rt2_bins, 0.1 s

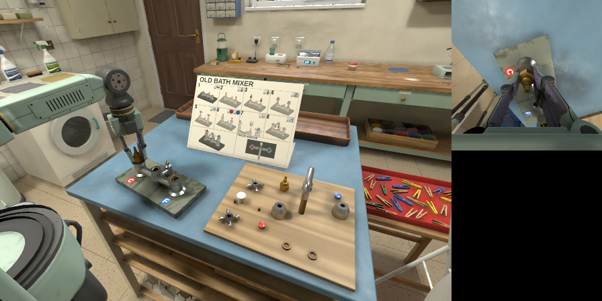R 643 264 103, 0 0 -100, 88 -48 0, 25. Base. Camera 216 -256 508, 76 35 -56, 40 -92 -4

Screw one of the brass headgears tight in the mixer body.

0 128 128 128 128 128 87 255 128 128 128
